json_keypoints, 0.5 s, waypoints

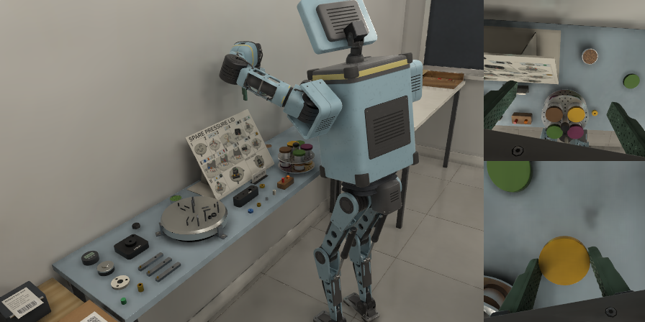R 552 -177 71, -3 8 -100, 96 29 0, 57. L 471 200 336, 0 0 -100, 14 -99 0, 110. Base. Camera -1118 1245 895, 78 -46 -43, -54 -84 -7
{"right": {"points": [554.8, -186.0, 190.9, 514.6, -187.9, 71.4, 588.6, -165.9, 71.2]}, "left": {"points": [471.5, 200.0, 456.4, 480.8, 136.0, 336.2, 462.0, 264.7, 336.6]}, "base": [0.0, 0.0, 0.000]}

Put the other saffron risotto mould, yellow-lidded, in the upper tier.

{"right": {"points": [530.2, -290.2, 232.1, 494.5, -290.8, 112.8, 558.5, -271.1, 112.3]}, "left": {"points": [471.4, 199.7, 456.7, 480.7, 135.8, 336.5, 461.9, 264.4, 336.9]}, "base": [0.0, -0.2, 0.000]}
